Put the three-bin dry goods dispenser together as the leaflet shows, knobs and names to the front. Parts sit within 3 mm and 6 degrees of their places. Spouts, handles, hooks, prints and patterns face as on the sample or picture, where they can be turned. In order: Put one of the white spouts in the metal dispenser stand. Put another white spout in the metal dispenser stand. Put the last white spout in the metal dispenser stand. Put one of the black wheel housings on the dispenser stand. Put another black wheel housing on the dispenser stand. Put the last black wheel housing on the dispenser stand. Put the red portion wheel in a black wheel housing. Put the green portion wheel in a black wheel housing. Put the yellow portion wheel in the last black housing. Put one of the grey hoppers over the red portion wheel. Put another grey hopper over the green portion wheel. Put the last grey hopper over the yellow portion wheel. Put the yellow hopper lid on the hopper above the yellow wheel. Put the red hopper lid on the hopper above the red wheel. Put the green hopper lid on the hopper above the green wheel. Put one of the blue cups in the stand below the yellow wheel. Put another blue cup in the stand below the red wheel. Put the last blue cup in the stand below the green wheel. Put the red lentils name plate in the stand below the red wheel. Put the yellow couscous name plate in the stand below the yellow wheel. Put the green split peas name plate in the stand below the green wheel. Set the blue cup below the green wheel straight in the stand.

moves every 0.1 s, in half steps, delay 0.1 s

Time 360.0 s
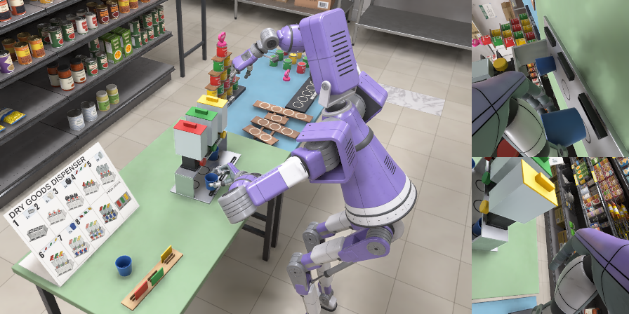C538 R512731678482592534411500454039t515510625i515583626m506544574r490540566e614691684 L486791579409541512487500401046t515486624i523426626m507425625r490457556e508733487

hold
hold
L488502507501500497500
L474504516502500496500
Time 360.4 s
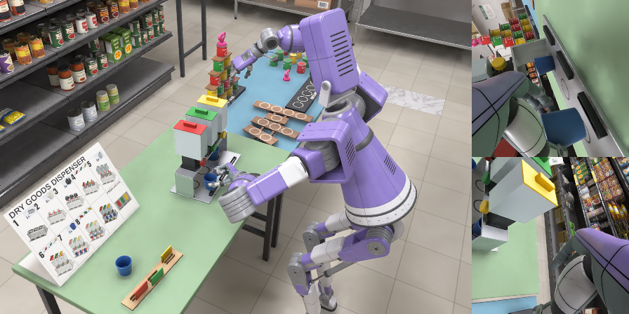C538 R512731678482592534411500454039t515510625i515583626m506544574r490540566e614691684 L485791580410541512487500401046t515486624i523426626m507425625r490457556e508733488

L455504523
L443506526e485490526
L441508527
L446510524
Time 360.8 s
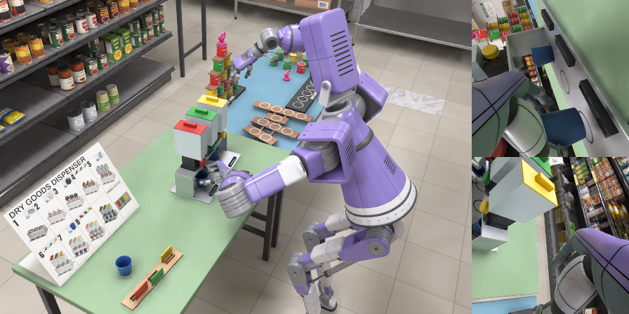C538 R512731678482592534411500454039t515510625i515583626m506544574r490540566e614690684 L474793585410542512487501401046t515486624i523426626m507425625r490457556e505731493

L459512518
L470510512
L481508507
L489508502
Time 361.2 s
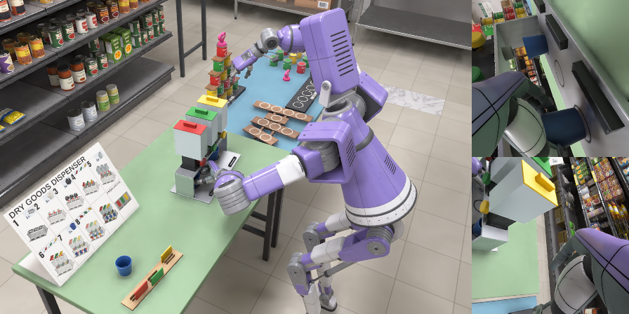C538 R512731678482592534411500454039t515510625i515583626m506544574r490540566e614690684 L467796588410541512487501401046t515486624i523426626m507425625r490457556e505733496

hold
L498502501
hold
L500500500499500498500
hold
